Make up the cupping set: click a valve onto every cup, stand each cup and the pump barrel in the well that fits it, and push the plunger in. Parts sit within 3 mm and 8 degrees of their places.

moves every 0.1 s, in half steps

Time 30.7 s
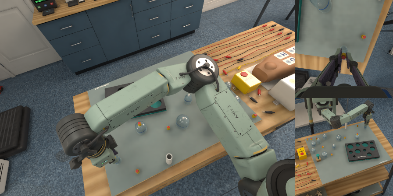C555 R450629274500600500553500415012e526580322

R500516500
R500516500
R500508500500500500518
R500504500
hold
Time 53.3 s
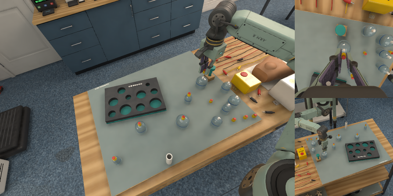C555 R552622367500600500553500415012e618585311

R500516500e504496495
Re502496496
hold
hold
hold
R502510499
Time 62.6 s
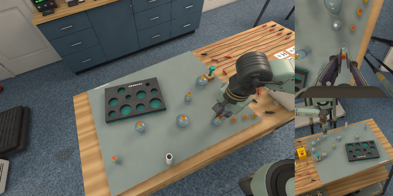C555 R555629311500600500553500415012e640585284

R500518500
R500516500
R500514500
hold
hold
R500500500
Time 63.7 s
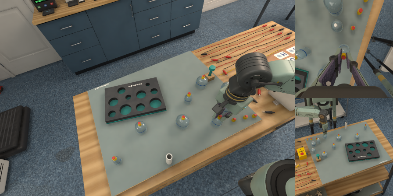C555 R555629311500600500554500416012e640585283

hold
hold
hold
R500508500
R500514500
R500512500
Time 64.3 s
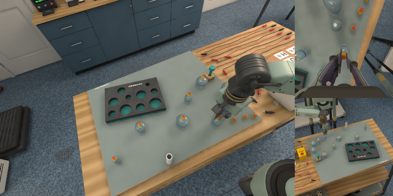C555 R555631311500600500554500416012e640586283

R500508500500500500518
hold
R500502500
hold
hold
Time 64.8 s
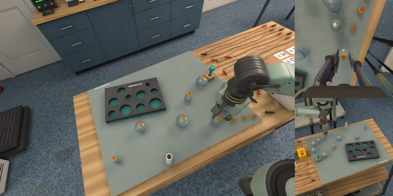C555 R555632311500600500553500416031e640586283

hold
R500496500
R500482500
R503468501
R510456501500492500500
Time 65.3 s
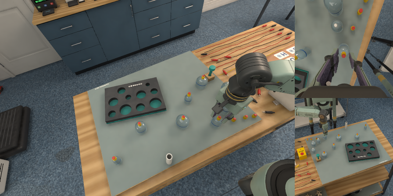C555 R555628311500600500554500416031e640585283

R517452504500484500500
R521466503500474500500e506496484
R521484503500468500500e507488474
R518494503499464498500e509486473
R517498504499464498500e506490477
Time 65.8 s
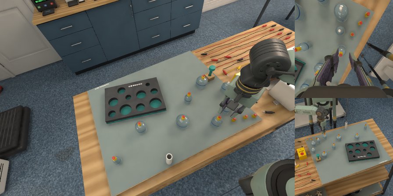C555 R561621311500600500573500431031e641583278

R517500504500464500500e507506486
R517500504500464500500e507506486
R514502503500464500500e507496481
R514504503500464500500e505492478
R516506502500464500500e505494478
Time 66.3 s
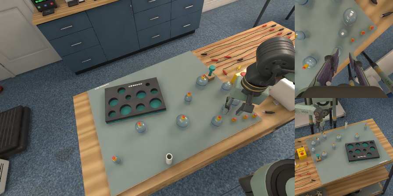C555 R565621312500600500591500459031e643583273

R516506502500464500500e506506487
R514504503500464500500e505506490
R514506503500464500500e505502485
R516508502500464500500e507510488
R516510502500464500500e506508487
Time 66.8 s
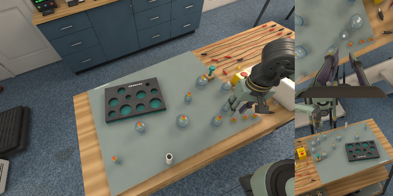C555 R569623313500600500600500492031e645584270

R517512504500464500500e505502482
R517514504502464499500e507510486
R518520503502464499500e510512482
R521528503500466500500e508510478
R519544504500476500500e510522482
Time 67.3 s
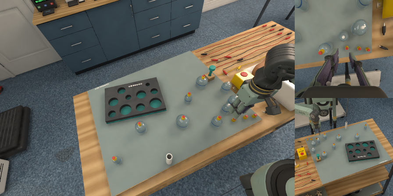C555 R574628314500600500597500525031e647587265

R517560504500484500500e511536488
R510552501500492500500
R504534500
R500516500
R500506500
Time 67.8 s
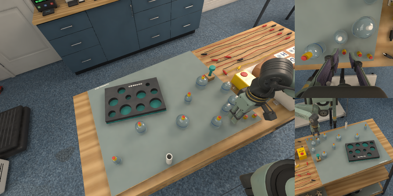C555 R576639314500600500594500533031e649593263

hold
hold
hold
R500510500
R502520499
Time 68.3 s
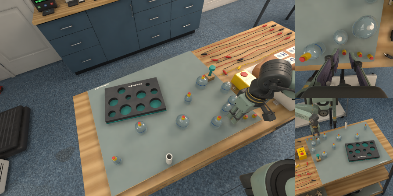C555 R576640314500600500595500533031e649594263

R503528501
R502526499
R500520500
R500514500
hold
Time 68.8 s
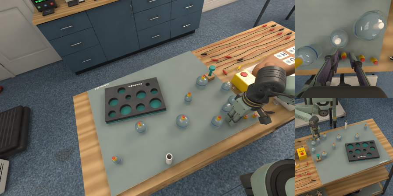C555 R576646314500600500595500533031e650597263

hold
R500500500500500500469
hold
hold
hold
hold
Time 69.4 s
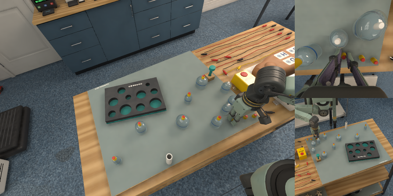C555 R576646314500600500595500533014e650597263

hold
hold
hold
R500498500
R500486500
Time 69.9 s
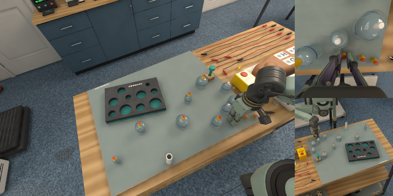C555 R576646314500600500595500533013e650597263

R500468500
R500440500
R498418504e491454504
R490410518e481444522
R481416534e476444540
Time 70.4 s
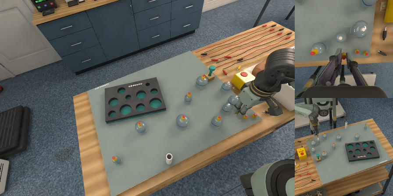C555 R576629316500600500595500532013e647588264

R475434542
R476454544
R481486536
R487514525
R493526512
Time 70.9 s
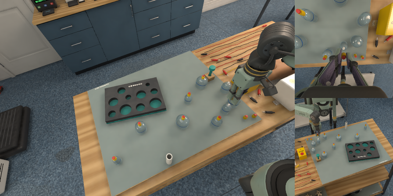C555 R570620325500600499595500533013e642581275

R498524504
R498514501
hold
hold
hold
hold
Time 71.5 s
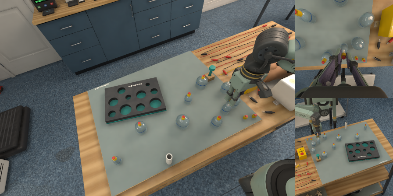C555 R570624326500600500595500533013e642583276

R502512499
R502524499
R500528500
R500524500
R500520500e502502496
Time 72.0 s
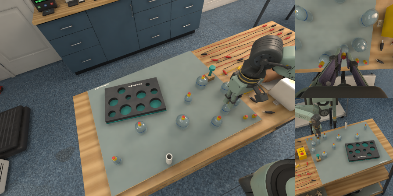C555 R570629326500600500595500533013e643585276

R500518500
R500514500
R500512500
hold
hold
R500500500
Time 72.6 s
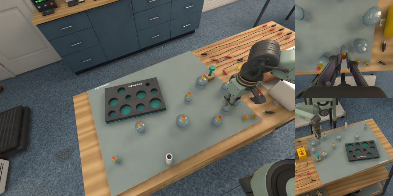C555 R570632326500600500595500533013e643586275

R500494500
R500486500
R500484500
R500490500
hold
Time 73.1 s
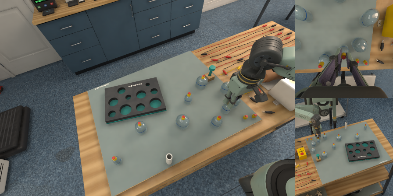C555 R570629326500600500595500533013e643585275

hold
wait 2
R500506500
R500514500
R500514500
R500510500500500500518
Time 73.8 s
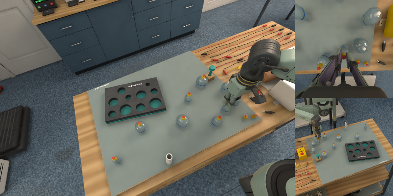C555 R570632326500600500595500533013e643586276

hold
hold
hold
hold
hold
R500498500
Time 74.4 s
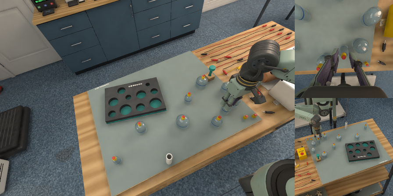C555 R570632326500600500595500533031e644586276

R500486500
R502470499
R509456496500506500500
R519452493500514500500
R522464490500522500500
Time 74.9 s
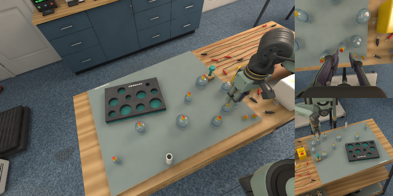C555 R572622325500600500597500526031e643583273

R521484489500528500500e503480465
R521496489500534500500
R520502490500534500500
R519504493500534500500
R519506493500534500500
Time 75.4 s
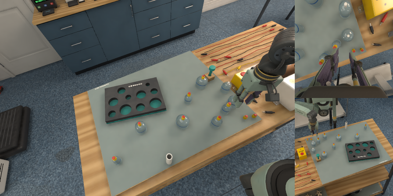C555 R578622322500600501600500495031e644579264

R518506491500534500500
R518508491500534500500
R516510492500534500500e498486471
R516510492499534498500e498484471
R518512491500534500500e499490469
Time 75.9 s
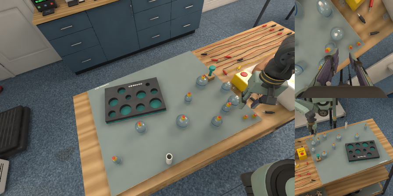C555 R582624320500600500593500464031e645576256

R521514491500534500500e502496470
R522520490500534500500e501498468
R522530490500530500500e503502467
R522544490500524500500e506510472
R518554491500514500500e509518480
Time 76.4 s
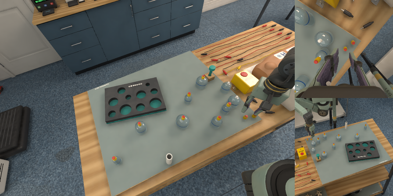C555 R588633317500600500580500440031e645577248

R510548494500506500500
R503530498
R500514500
R500504500
hold
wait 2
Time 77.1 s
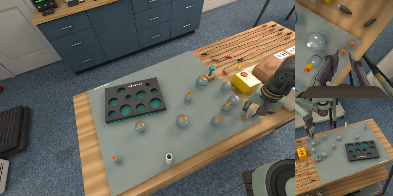C555 R589639317500600500579500439031e647580247

R500510500
R501522502
R499526503
R498526501
R499520498
